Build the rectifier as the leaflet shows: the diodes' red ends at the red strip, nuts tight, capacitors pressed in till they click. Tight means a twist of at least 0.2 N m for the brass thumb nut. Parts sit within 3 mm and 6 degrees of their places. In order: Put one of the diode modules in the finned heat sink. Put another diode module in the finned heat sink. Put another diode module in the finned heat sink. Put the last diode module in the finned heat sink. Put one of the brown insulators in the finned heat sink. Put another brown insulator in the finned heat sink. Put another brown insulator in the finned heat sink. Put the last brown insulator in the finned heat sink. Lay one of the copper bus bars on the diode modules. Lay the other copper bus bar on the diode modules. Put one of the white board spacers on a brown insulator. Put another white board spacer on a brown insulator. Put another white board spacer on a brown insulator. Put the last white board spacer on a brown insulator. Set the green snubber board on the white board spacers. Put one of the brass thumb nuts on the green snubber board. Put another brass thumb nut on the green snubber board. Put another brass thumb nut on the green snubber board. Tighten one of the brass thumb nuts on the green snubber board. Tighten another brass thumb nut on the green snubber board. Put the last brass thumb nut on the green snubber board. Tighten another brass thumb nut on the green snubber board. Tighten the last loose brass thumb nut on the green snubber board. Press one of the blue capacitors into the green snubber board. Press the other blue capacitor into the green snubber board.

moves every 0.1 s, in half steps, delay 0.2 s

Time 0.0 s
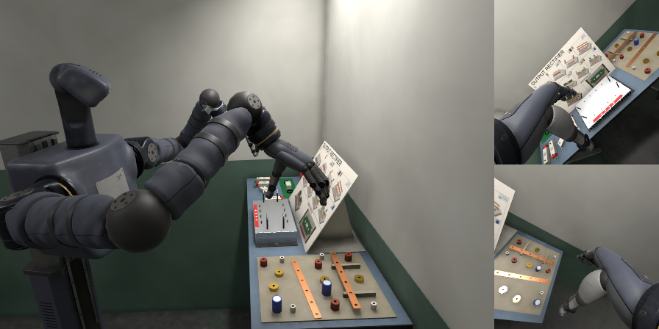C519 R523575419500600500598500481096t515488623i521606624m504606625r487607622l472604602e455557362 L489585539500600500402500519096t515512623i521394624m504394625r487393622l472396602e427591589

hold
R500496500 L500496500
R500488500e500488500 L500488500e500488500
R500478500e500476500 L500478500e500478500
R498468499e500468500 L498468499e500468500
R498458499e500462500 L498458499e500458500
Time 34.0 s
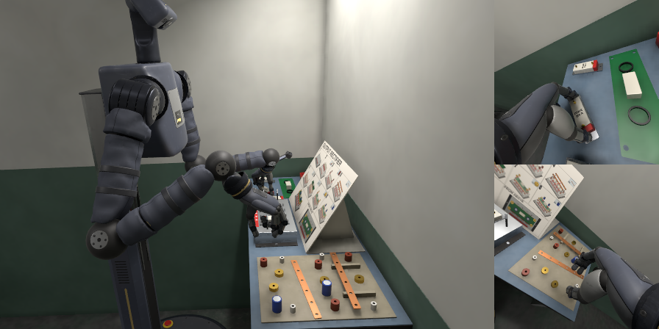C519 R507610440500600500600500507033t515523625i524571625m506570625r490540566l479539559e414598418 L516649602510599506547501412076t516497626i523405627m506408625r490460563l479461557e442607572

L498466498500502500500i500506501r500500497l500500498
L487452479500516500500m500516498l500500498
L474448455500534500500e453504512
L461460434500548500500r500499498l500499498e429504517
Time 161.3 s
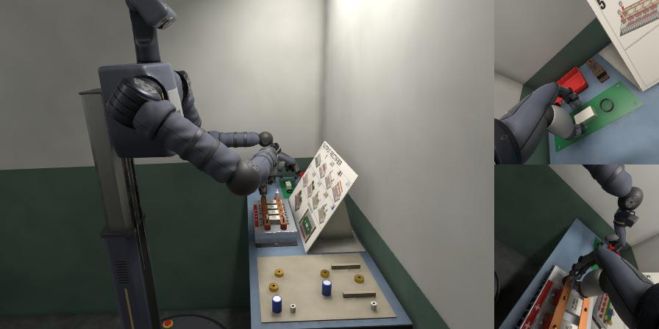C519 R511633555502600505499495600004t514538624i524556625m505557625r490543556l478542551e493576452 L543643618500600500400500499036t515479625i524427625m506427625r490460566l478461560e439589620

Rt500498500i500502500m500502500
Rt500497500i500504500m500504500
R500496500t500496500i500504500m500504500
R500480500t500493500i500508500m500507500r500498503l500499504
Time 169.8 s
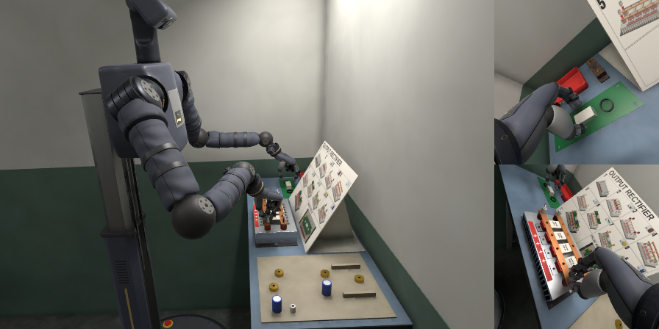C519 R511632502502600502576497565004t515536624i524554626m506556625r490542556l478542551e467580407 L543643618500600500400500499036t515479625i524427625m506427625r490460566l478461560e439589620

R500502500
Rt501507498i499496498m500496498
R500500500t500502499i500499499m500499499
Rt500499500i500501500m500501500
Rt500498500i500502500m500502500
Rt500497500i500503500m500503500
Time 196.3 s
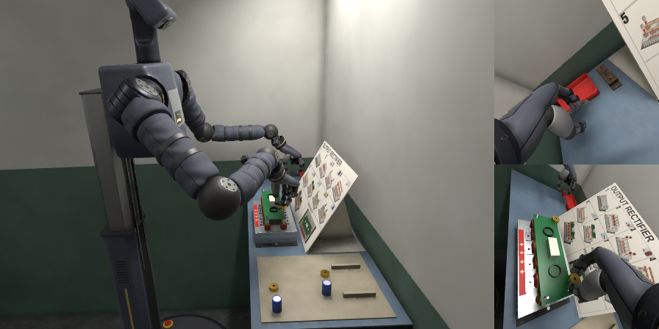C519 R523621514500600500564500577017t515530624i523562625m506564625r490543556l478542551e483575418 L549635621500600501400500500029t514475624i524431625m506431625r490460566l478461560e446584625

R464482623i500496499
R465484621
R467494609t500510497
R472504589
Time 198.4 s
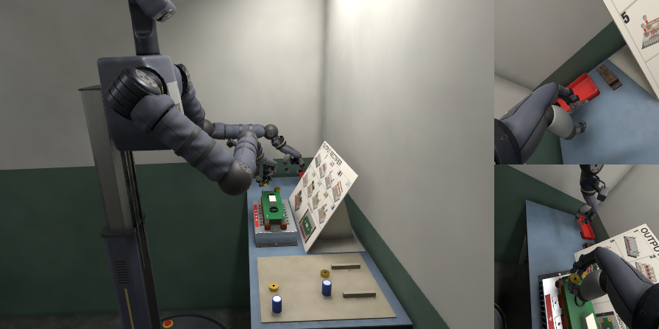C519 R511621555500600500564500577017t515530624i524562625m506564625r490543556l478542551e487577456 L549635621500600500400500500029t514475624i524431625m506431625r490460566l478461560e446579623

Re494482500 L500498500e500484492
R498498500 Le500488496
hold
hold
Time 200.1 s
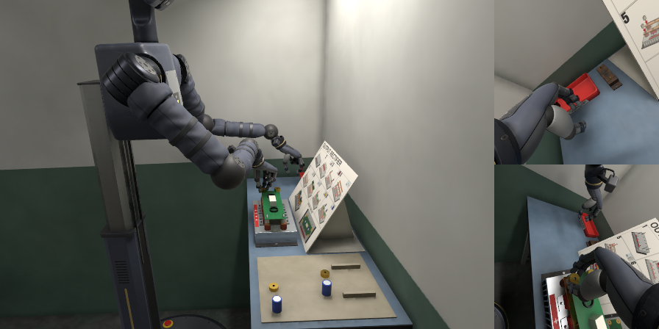C519 R510628556499600501564500577017t515530624i523561625m506563625r490543556l478542551e483574457 L549635621500600501400500500029t514475624i524431625m506431625r490460566l478461560e447574621

hold
Rt500508498i500497499m500496499
Rt500503500i500499500m500499500
Rt500499500i500501500m500501500
Rt500498500i500502500m500502500
R500500498t500497500i500504500m500503500
Rt500496500i500504500m500504500
R500496500t500493500i500508500m500506500r500498503l501498503
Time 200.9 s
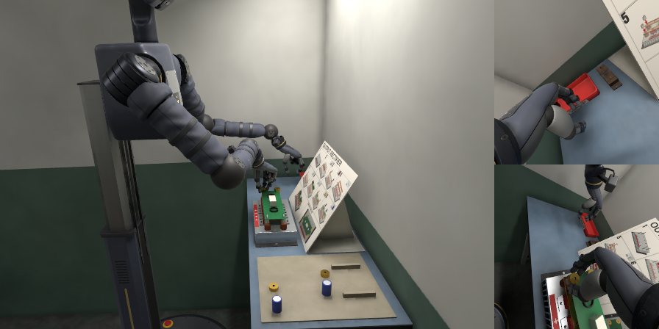C519 R510628556499600500564500577022t515527625i524564625m506566625r490543556l478542551e483574457 L549635621500600501400500500029t514475624i524431625m506431625r490460566l478461560e447574621

R500482500m500505500l500499503
R500464494i500505500r500498507l500499504
R500456464500502500500r500500504l500499502
R499458428500506500500r500500503l501498504
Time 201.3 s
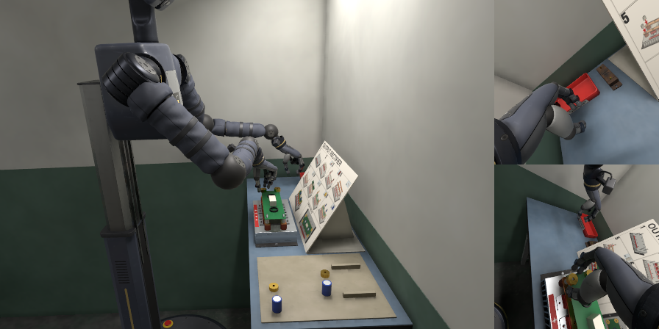C519 R511624555499600501564500577036t515521625i524572625m506572625r490541560l478541554e484573456 L549635621500600501400500500029t514475624i524431625m506431625r490460566l478461560e447574621

R501476396500508500500m500501501r500500502l501499504e492490404
R500498376500510500500e479490387
R500514368500512500500r500500502e465490382
R500520370500512500500r500500502l500500501e457484386
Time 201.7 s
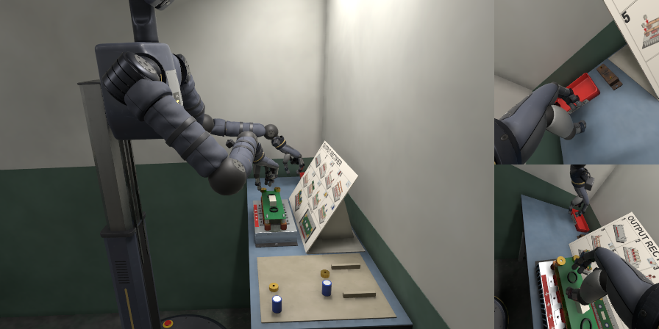C519 R511618538499600501567500574037t515521625i524573625m506573625r490541564l479539558e484571442 L549635622500600500400500500029t514475624i524431625m506431625r490460566l478461560e447574621

R500522372498510502500
R500522372498510502500r500499501
R500522372500512500500
R500520370500512500500
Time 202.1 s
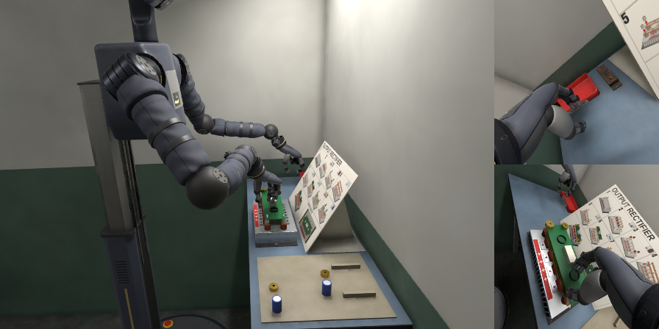C519 R511622509499600501573500568037t515521625i524573625m506573626r490541566l479539560e474568417 L549635621500600500400500500029t514475624i524431625m506431625r490460566l478461560e447573621

R500520370498510500500e446446417
R500520372498510500500e449440426
R502520372500512500500
R502522372500512500500
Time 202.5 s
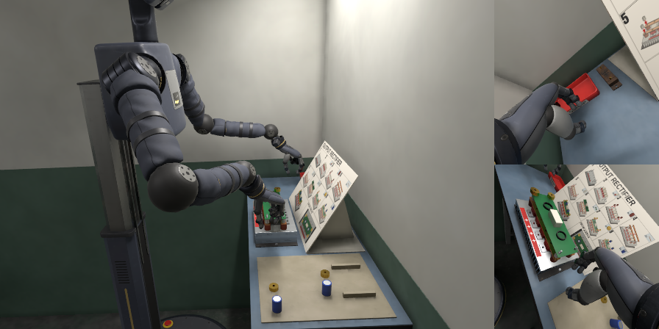C519 R511627480500600500579500561037t515520625i524573625m506573626r490540566l479539560e461558396 L549635621500600501400500500029t514475624i524431625m506431625r490460566l478461560e447573621

R502528374498510500500
R501534378498510500500
R500546400500508500500
R501554426500506500500
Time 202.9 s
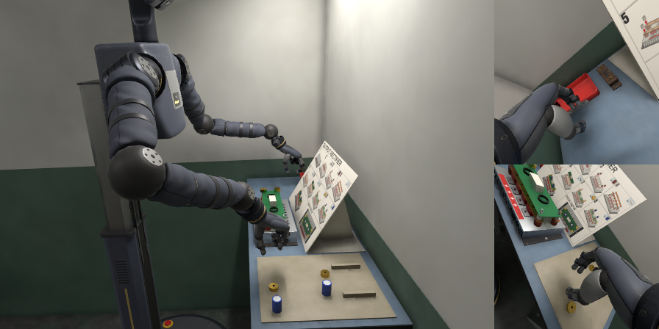C519 R511632452500600500584500555037t515520625i524573625m506573626r490540566l479539560e449546384 L549635621500600501400500500029t514475624i524431625m506431625r490460566l478461560e447574621

R500548458
R499534484500502500500
R500520498
R500508500
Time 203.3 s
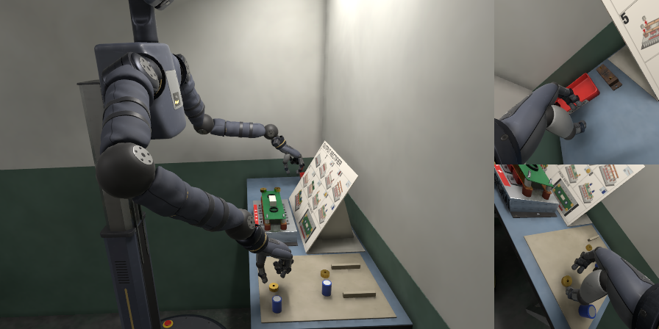C519 R511643438500600500586500551037t515520625i524573625m506573626r490540566l479539560e446544382 L549635621500600501400500500029t514475624i524431625m506431625r490460566l478461560e447574621

R500502500
hold
hold
hold
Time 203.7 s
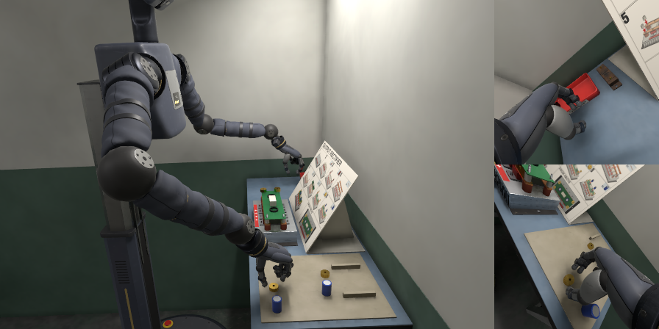C519 R511645437500600500586500551037t515520625i524573625m506573626r490540566l479539560e446546383 L549635621500600501400500500029t514475624i524431625m506431625r490460566l478461560e447574621

R500500500
R500502500t500505500i500497501m500495500 L498498498
R500512500t500506500i500496501m500494500 L495492486500502500500
R500520500i500495500m500494499 L487484469500504500500
R500524502t500505500i500493500m500494500 L479480443500508500500
R500522500t500505500i500493500m500494500 L470478419500512500500
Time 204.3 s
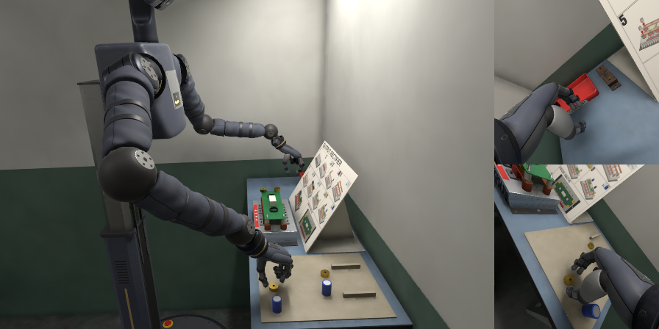C519 R511647438500600500586500551029t515525625i524570626m506568626r490540566l479539560e446547383 L548634619500600500400500501029t514475624i524431625m506431625r490460566l478461560e445574621

R500512500t500505500i500494500m500495500 L463478398500516500500
R498504498498500500500t500500499i500493500m500501500 L457478386500518500500
R498502498t500505499i499497499m500498499 L455480382500518500500
Rt501511497i499495498m500494498r500501498l500500498 L455480384498518500500
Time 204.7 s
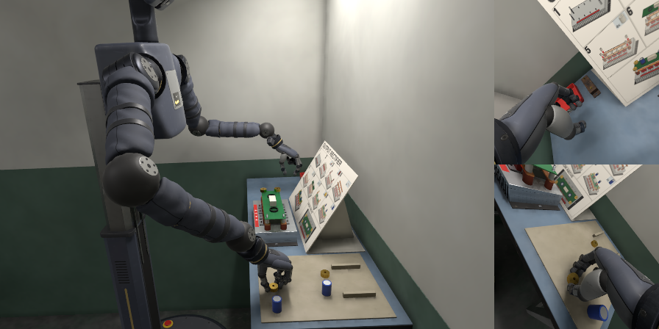C519 R511650438500600500586500551020t515528625i524563626m506563626r490540566l479539560e446549385 L541629600500600501401500511029t514475624i524431625m506431625r490460566l478461560e438577619

R498500500t502517495i498493497m500492497r500500497l501500497 L455480384498518502500
R500494500t502515495r500500497 L457478386500518502500
R504484508500498500500t501514496r500500497l501501497 L461484396500516500500
R505476522500496500500r500500497 L468490414500514500500
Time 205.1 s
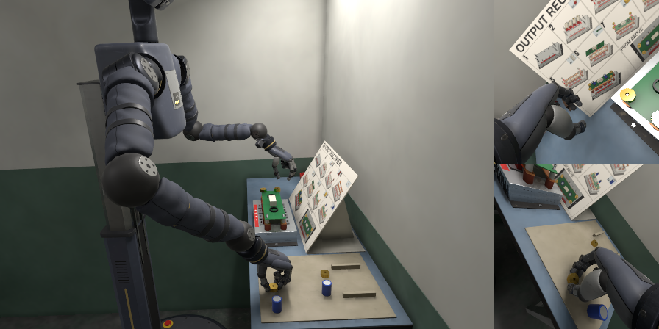C519 R511650438500600499586501551018t515529624i524562626m506563626r490540564l479539558e446549384 L532625577501600500403501522029t514475624i524431625m506431625r490460566l478461560e435580615

R510466550500488500500r500500497l500500498e526488501 L479496443498510502500
R516456579500482500500r500500497l500500498e544492510 L487502467498506500500
R524450599500478500500t501514496l500500498 L495504486
R525450611500474500500t501515496i499492497r500501497l500501498 L498504494
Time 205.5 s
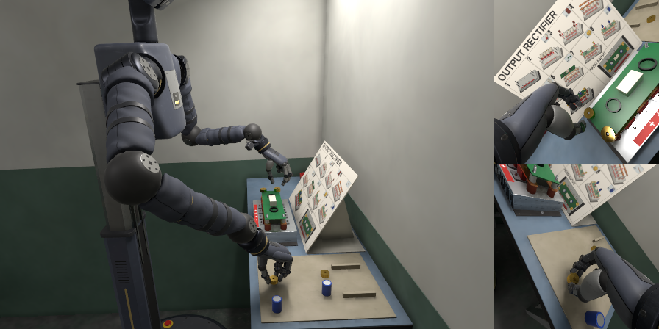C519 R513644445500600499583500556017t515530624i524562626m506563626r490540560l479540555e451547385 L525622557501600500406500533029t514475624i524431625m506431625r490460566l478461560e434584608

R525450617500472500500m500492497l500501498
R525450617502472500500
R525450615502472500500r499501499l500501499
R523450613500472500500e584494556
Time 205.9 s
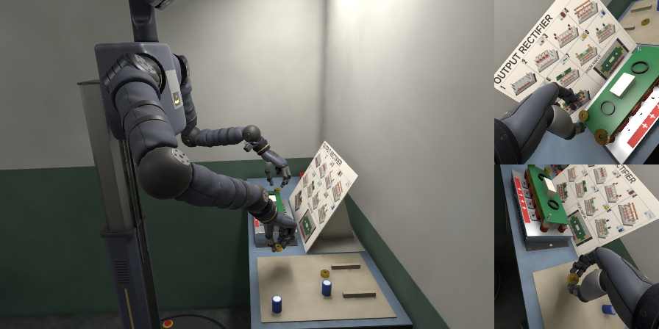C519 R517634467500600499572500570017t515530624i524561625m506562625r491541557l479541552e462549390 L525623556501600500406501533029t514475624i524431625m506431625r490460566l478461560e434584607

R521456603500476500500
R520466587500480500500r500502499
R513480559500486500500
R506492534502492500500 L498498498
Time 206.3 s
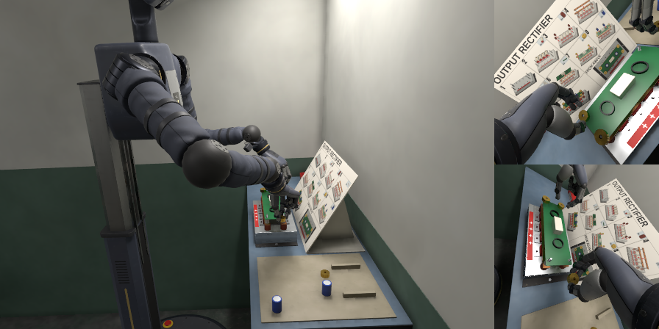C519 R523623494500600500554500584017t515530624i524561625m506562625r490542556l478542551e482548405 L525623556501600500406501533029t514475624i524431625m506431625r490460566l478461560e434584607

R503498516502496500500
R500500508
R500500502
hold
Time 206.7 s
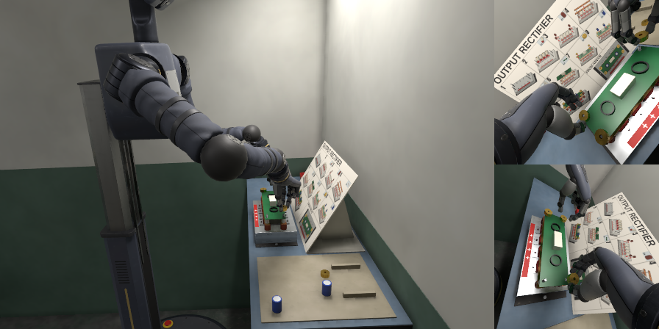C519 R525621501500600500549500587017t515530624i524561625m506562625r490543556l478542551e485548409 L525623556501600500406501533029t514475624i524431625m506431625r490460566l478461560e434584607

hold
hold
hold
Le515484527
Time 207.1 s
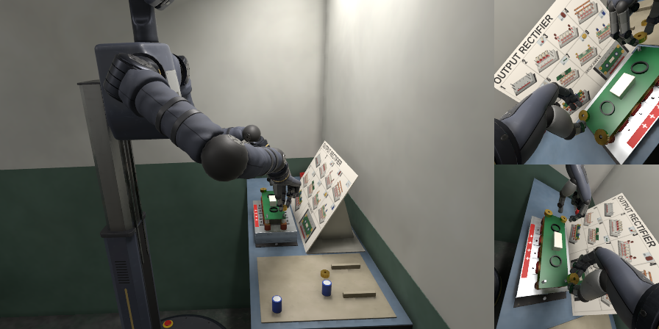C519 R525621501500600500549500587017t515530624i524561625m506562625r490543556l478542551e485549409 L525623556501600500406501533029t514475624i524431625m506431625r490460566l478461560e434584607

Le532466551
Le537460558
Le540458552
Le540456546
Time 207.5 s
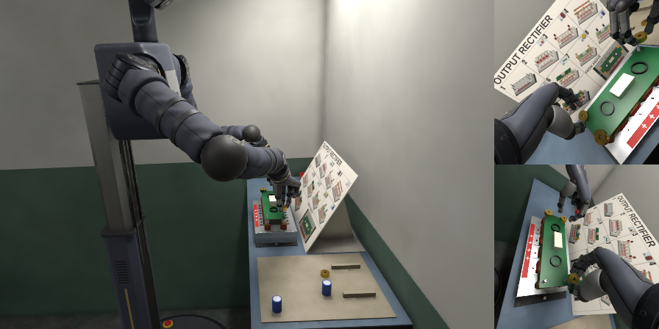C519 R525621501500600500549500587017t515530624i524561625m506562625r490543556l478542551e485549409 L524623556501600500406501533029t514475624i524431625m506431625r490460566l478461560e438581613

Le540454542
Le540456536
Le533464527
L500500502500502502500
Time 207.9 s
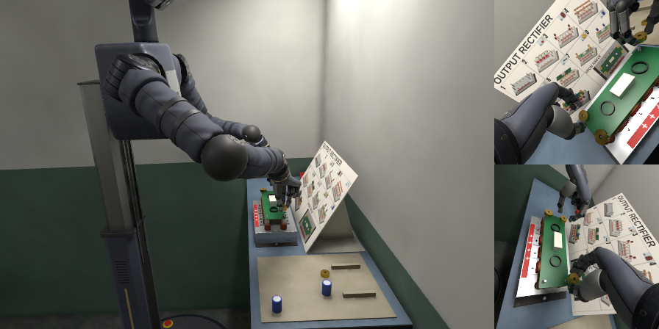C519 R525621501500600500549500587017t515530624i524561625m506562625r490543556l478542551e485549409 L524623556501600500406501533029t514475624i524431625m506431625r490460566l478461560e446571623

hold
L498500500500500500500
hold
Rt502516495i499493498
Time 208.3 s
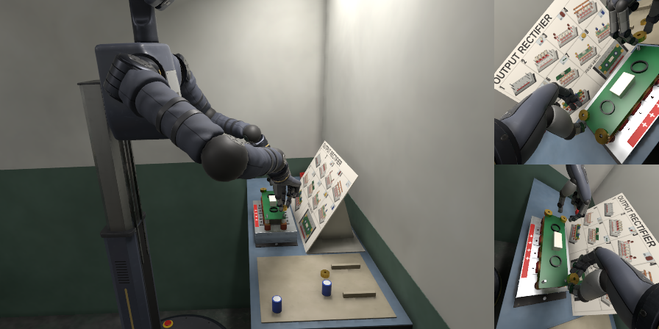C519 R525621501500600500549500587017t515530624i524561625m506562625r490543556l478542551e485549409 L525623556500600501406500534029t514475624i524431625m506431625r490460566l478461560e451567627

R502506500
R502516502498500502500
R502520504
R500518504498500500500
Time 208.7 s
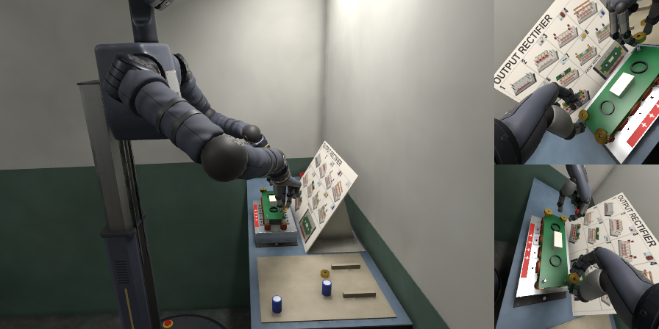C519 R525623501500600499549501587017t515530624i525562625m506562626r490543556l478542551e486549410 L524623556500600500406500534029t514475624i524431625m506431625r490460566l478461560e451567627

R500516502
R500512500
R500510500
R500508500
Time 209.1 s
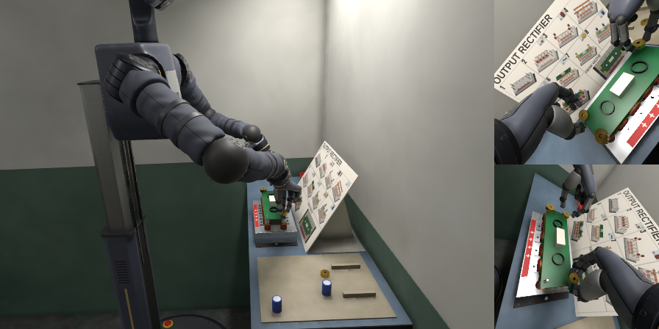C519 R525627502500600498549501587017t515530624i525562625m506562626r490543556l478542551e486551411 L524623556500600500406500534029t514475624i524431625m506431625r490460566l478461560e451567627

R500506500
hold
R500502500
hold
hold
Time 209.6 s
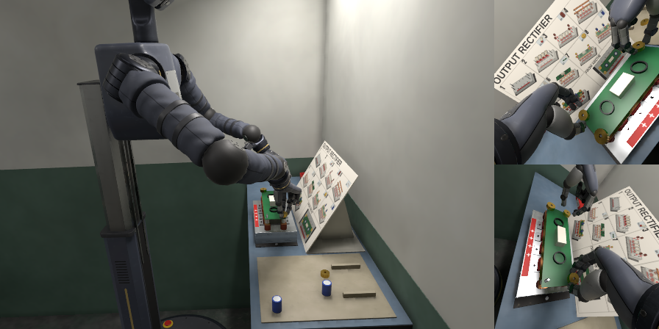C519 R525628502500600499549501587017t516530624i525562625m506562625r490543556l478542551e485552412 L524623556500600500406500534029t514475624i524431625m506431625r490460566l478461560e451567627

R498502500500534500500
R496502500500570500500
R496500498502590500500
R498500498500600498500e452576542
R498500500500604498500t504514496m500491496
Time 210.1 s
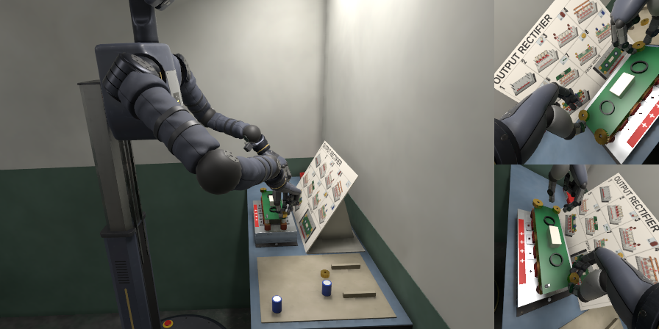C519 R525628502499600499570501572017t514530624i525561625m506562625r490543556l478542551e480559412 L524623556500600500406500534029t514475624i524431625m506431625r490460566l478461560e451567627

R498500500500606498500
R498500500498608500500e482558597
R500500502498608500500
R500500502498596500500
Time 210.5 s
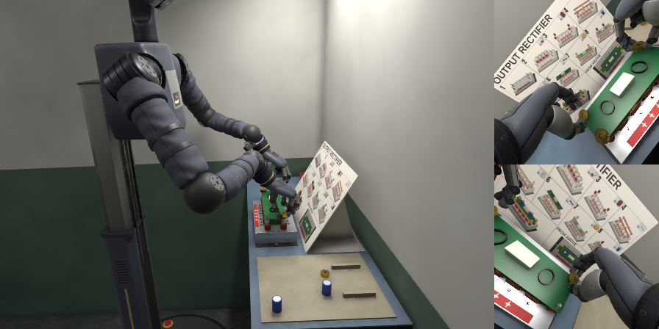C519 R525628502500600501600500492017t516530624i525562626m506562625r490543556l478542551e470578430 L524623556500600500406500534029t514475624i524431625m506431625r490460566l478461560e450566627

R498500502498576500500e496520582 L500500500
R498500502498550500500
R498500502498522500500
hold
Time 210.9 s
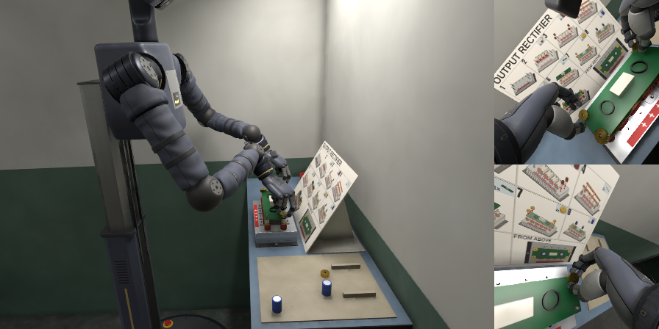C519 R525628502500600500575500434017t516530624i525562626m506562625r490543556l478542551e469583447 L524623556500600500406500534029t514475624i524431625m506431625r490460566l478461560e451567627

hold
hold
R500500502500496500500t501507498i499496498m500496498 L498510502t501496500i500505500m500504500
R500498502500484500500t499500500i500499500m500499500 L498520500
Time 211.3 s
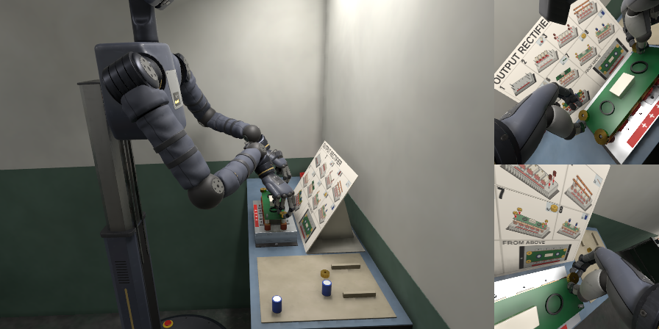C519 R525628502500600500571500430017t516530624i525562626m506562625r490543556l478542551e469583448 L524623556500600500406500534029t514475624i524431625m506431625r490460566l478461560e451567627

R500496500502448500500t500498500i500501500m500501500 L498522498t500496500i500506500m500504500
R500494500502410500500t500497500i500502500m500502500e510474404 L500518498t500497500i500506500m500505500
R500496500500394500500t500496500i500504500m500503500 L500510500500496500500t500497500i500501500
R498498498500390500500t500496500i500506500m500505499r500499502l500499501e519446395 L500504500500492500500t500499500i499502499m500501500
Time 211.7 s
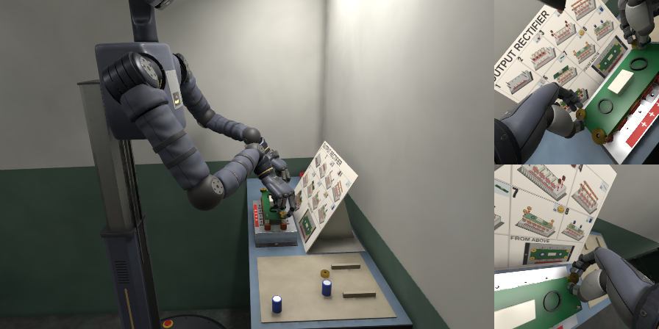C519 R525627502500600500588500453020t516528624i525563626m506564626r490543556l478542551e470580436 L524627556501600500406500534021t515471624i524436626m506435625r490460566l478461560e450568625

R498500498500390500500t499497500i499505500m500504500r500496504l500499503 L498502502500490500500t501493498i499504498m500502498r500500498l501499498
R500500498502392502500t499499500i499502500r500499505l500499503 L498502500500498500500t501487496i499507498m500505497r500500497
R502500498502398502500r500499503l501499506e539422438 L500502500500536500500m500506497l501500497
R502500498502404500500r500501504 L500500500500574502500t502488497i499508498m500507498r500500497l501500497
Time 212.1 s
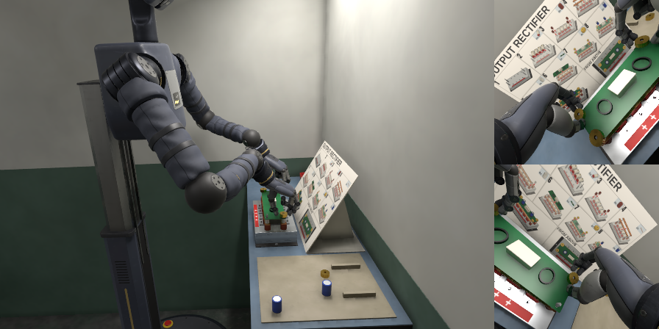C519 R524627502500600499594501534030t516524624i525569626m506569625r490541559l478541553e475567416 L524628556501600500404500529018t515470624i524438625m506435625r490460565l479461559e449569624

R504498498502416500500l501499504 L500500502500580502500t502487497r500500497
R506498498502432502500r500500503l500500502 L500500502498570500500t501487496m500507498r500500497l500500498
R504498498502442502500r500500502l500500501 L500500500498562500500r500500497l500500498e553444514
R502498498502444500500l500500501 L500500500500560500500e562442507
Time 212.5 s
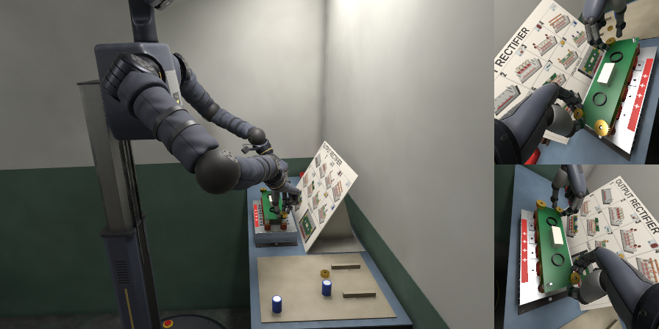C519 R525627502500600499551501586030t515524624i524569626m506569625r490541563l479539559e486551411 L524628556500600501429499571017t516469624i524439625m506436625r490460562l479461555e459557632

R504498496500444500500r500499501 L502500502500558500500r500499497l500499498
R504500498500442500500r500499501 L502500502500558500500
R502498502500442500500e503524524 L502498502500560500500
R500498504500438502500e495544530 L502500500500564502500r500499498l500499498
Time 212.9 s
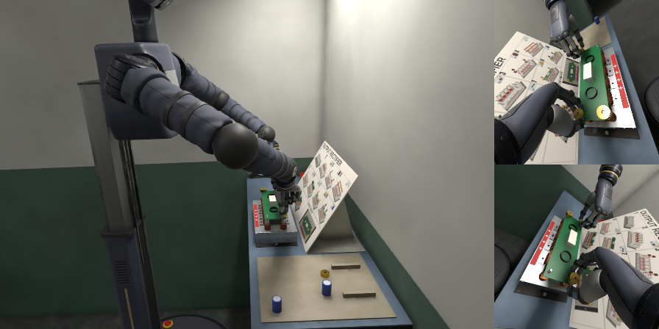C519 R525627501500600499516501599030t515524624i524569626m506569625r490541565l479539560e492543414 L524628556500600501462500593017t516469624i524439625m506436625r490460559l479460553e468549632

R500500502500420502500 L502500500500582502500
R500502502500400500500 L502500502500602500500
R504500502500392500500 L502500500500610500500t499487496r500499499l500499500e571504431
R502500502500390500500 L502500500500612502500
